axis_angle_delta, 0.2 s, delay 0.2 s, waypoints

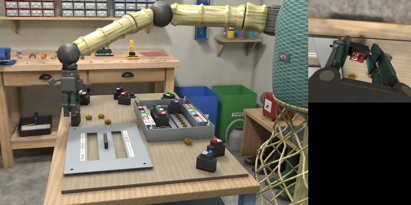R 966 -305 74, 0 0 -100, -34 -94 0, 48. Base. Camera 1054 1020 528, -30 -90 -31, -95 31 2

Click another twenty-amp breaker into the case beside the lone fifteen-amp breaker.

position: -0.1 0.0 -0.1; rotation: 0.05 0.12 -0.99 0.1; gripper: 2.6
base: 0.0 0.0 0.0
